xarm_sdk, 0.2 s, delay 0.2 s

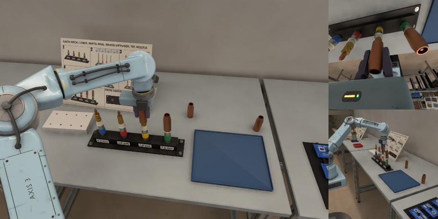R 576 -66 175, 0 0 -100, -6 -100 0, 27. Base. Camera 48 -173 717, 71 6 -70, 6 -100 -3
arm.set_servo_cartesian([576.0, -66.0, 174.5, 180.0, 0.0, -3.4])
arm.set_gripper_position(314)
base.move(0.0, 0.0, 0.0)

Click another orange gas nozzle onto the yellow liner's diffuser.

arm.set_servo_cartesian([575.9, -66.4, 148.4, 180.0, -0.1, -3.4])
arm.set_gripper_position(0)
